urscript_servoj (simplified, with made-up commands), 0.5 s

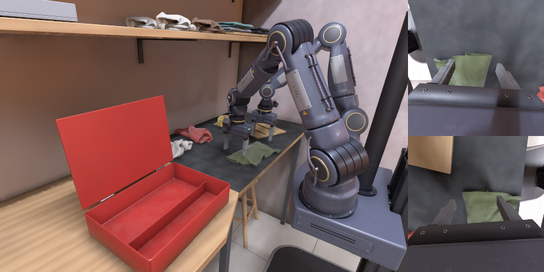R joints -26 25 -22 116 -16 44 115, 397 -185 54, 0 0 -100, -99 13 0, 82. L joints -35 39 -12 102 -14 50 118, 429 40 56, 0 0 -100, 99 -13 0, 82. Torso joints 441. Base. Camera 57 845 471, 51 -77 -38, -83 -56 2
right: servoj([-0.4565, 0.4298, -0.3858, 2.0223, -0.2809, 0.7704, 2.0131])
right: rq_move(66)
left: servoj([-0.6106, 0.6746, -0.2049, 1.7759, -0.2453, 0.8686, 2.0581])
left: rq_move(65)
set_torso([0.441])
set_base([0.000, 0.000, 0.0000])

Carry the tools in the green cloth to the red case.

right: servoj([-0.4372, 0.4906, -0.3876, 2.0325, -0.2691, 0.6992, 2.0239])
left: servoj([-0.5901, 0.7257, -0.2040, 1.7785, -0.2509, 0.8126, 2.0360])
set_base([0.000, 0.000, -0.0001])
